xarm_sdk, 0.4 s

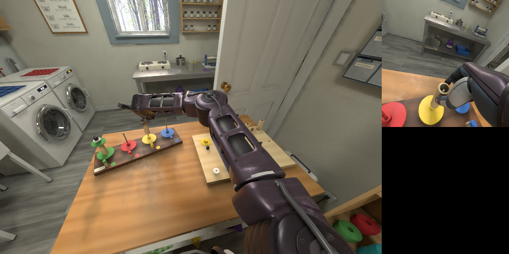R 690 -123 157, 23 26 -94, 75 -67 0, 11, tips 12 22 105, 13 54 105, 6 37 53, -8 35 47, -18 35 43. Base. Head -32 39. Camera 124 -48 550, 65 -41 -64, -53 -85 0
arm.set_servo_cartesian([690.0, -122.9, 157.0, -180.0, -20.1, 48.3])
arm.set_gripper_position(112)
arm.move_thumb(12.5, 22.2, 104.5)
arm.move_index(12.6, 53.5, 105.3)
arm.move_middle(5.9, 37.3, 52.7)
arm.move_ring(-8.3, 35.1, 47.4)
arm.move_little(-18.3, 35.1, 42.8)
base.move(0.0, 0.0, 0.0)
head.move(-32.2, 39.3)

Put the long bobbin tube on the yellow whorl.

arm.set_servo_cartesian([689.9, -122.7, 134.2, -179.9, -20.1, 49.8])
arm.set_gripper_position(0)
arm.move_thumb(13.9, 37.8, 99.8)
arm.move_index(14.6, 39.2, 100.2)
arm.move_middle(5.8, 37.3, 52.7)
arm.move_ring(-8.3, 35.3, 47.1)
arm.move_little(-18.0, 35.2, 42.9)
base.move(-0.2, -0.2, 0.0)
head.move(-32.1, 39.3)
